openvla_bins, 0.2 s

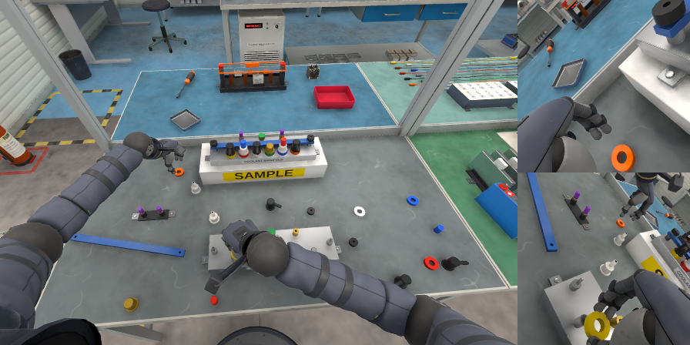R -55 204 616, 0 63 78, -56 -64 52, 27, tips 15 24 124, 24 66 125, 6 66 125, -10 42 56, -22 42 51. L -295 -30 849, 0 63 78, -9 78 -62, 46, tips 15 -16 124, 24 -77 126, 6 -77 125, -10 -40 66, -21 -39 60. Base. Camera 694, 0 -63 -78

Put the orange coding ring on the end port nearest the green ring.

119 132 133 128 128 127 31 128 130 127 128 127 128 128 127 128 128 128 128 128 128 128 128 128 128 128 128 128 122 128 128 128 128 128 128 128 128 128 128 128 128 128 128 128 128 128 128
